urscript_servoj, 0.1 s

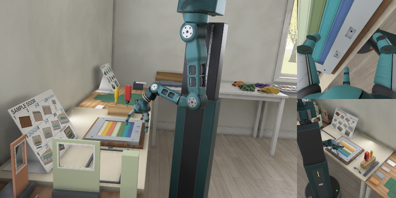R joints 99 -16 117 28 -67 137, 90 -272 863, 3 -5 -100, -50 86 -6, 145, tips 0 -80 153, 71 41 153, -70 41 153. Torso joints 778. Base. Camera 1301 502 1379, -83 -50 -24, -53 85 7
servoj([1.7311, -0.2847, 2.0411, 0.4925, -1.1693, 2.3983])
rq_move(4)
set_thumb([0.000, -0.080, 0.153])
set_index([0.071, 0.041, 0.153])
set_middle([-0.070, 0.041, 0.153])
set_torso([0.778])
set_base([0.000, 0.000, 0.0000])

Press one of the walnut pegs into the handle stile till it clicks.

servoj([1.7302, -0.2849, 2.0412, 0.4914, -1.1685, 2.3986])
rq_move(38)
set_thumb([0.000, -0.070, 0.153])
set_index([0.060, 0.035, 0.153])
set_middle([-0.061, 0.035, 0.153])
set_base([0.000, 0.000, -0.0005])
